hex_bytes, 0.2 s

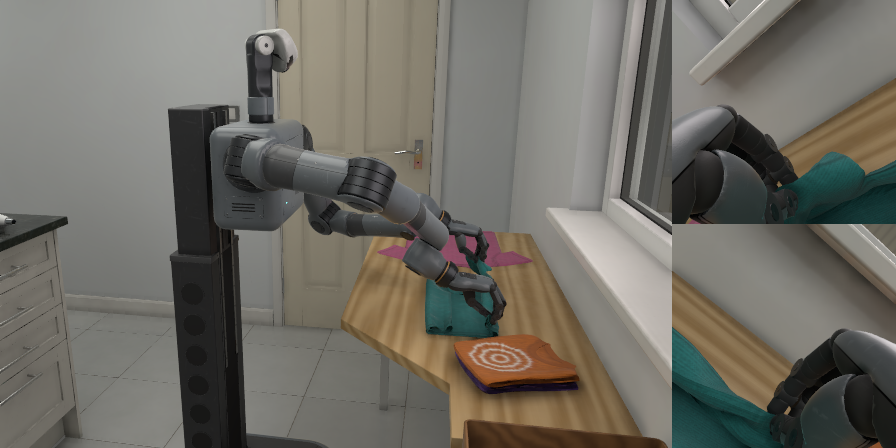R 371 569 1277, 37 93 -5, 92 -37 -15, 0, tips 18 46 119, 25 60 124, 6 58 124, -13 54 121. L 403 521 1560, 34 94 1, -94 34 -3, 0, tips 18 -47 120, 25 -61 125, 6 -58 124, -13 -54 121. Base. Camera 614, 0 26 97, 100 0 0

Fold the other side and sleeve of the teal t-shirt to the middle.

7CB7D38037767F27FDFFF8008008008008008008008008008027F48007D58D383B88E7C6738FFF800800800800800800800800800800800800800800800
